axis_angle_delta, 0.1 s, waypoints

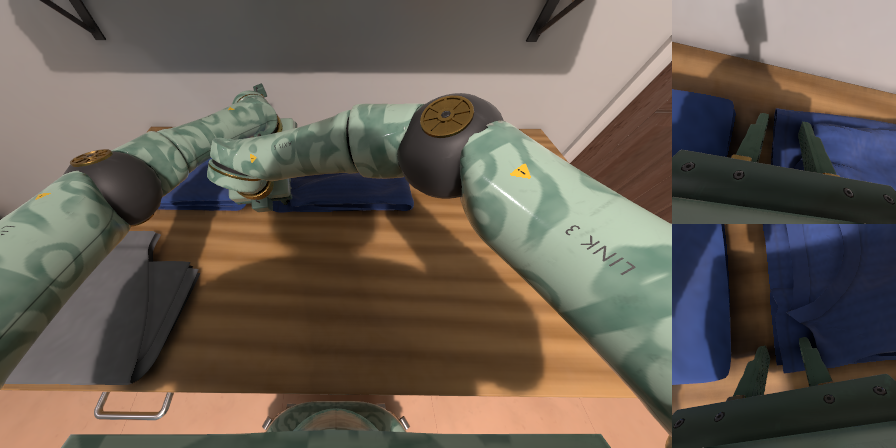R 587 145 778, 44 -1 -90, 9 -99 6, 38. L 819 148 778, 65 -10 -75, -7 -100 7, 39. Base. Head 0 54. Camera 208 0 1211, 58 0 -81, 0 -100 0

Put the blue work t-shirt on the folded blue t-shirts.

right position: 0.0 0.0 -0.1; rotation: 0.47 0.88 -0.03 0.1
left position: 0.0 0.0 -0.3; rotation: 0.50 0.86 0.08 0.4; gripper: 3.9
base: 0.0 0.0 0.0
head: 0.0 -1.0
